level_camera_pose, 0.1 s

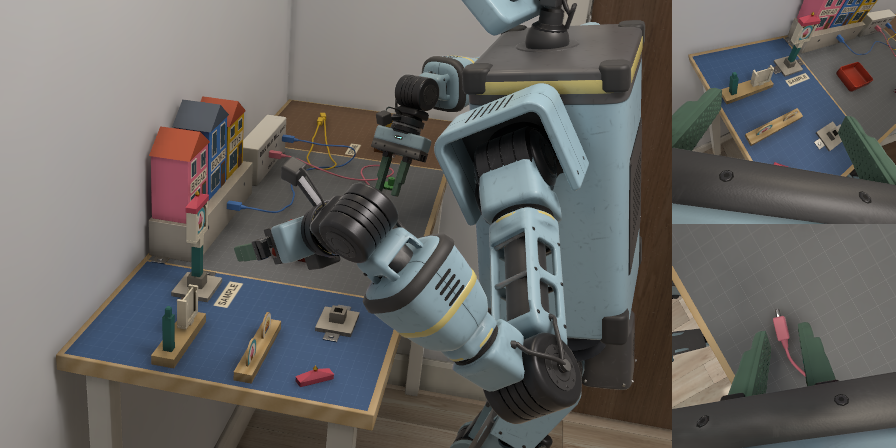R 159 760 1792, -23 90 -38, -86 -1 51, 27. L -37 562 1128, -45 50 74, 81 -12 57, 110. Base. Camera 836, 3 43 90, 100 -7 0
R540690698477590462414499551027 L491641532455550574581488557110 B500500500

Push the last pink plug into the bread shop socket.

R540694698477590462413499550027
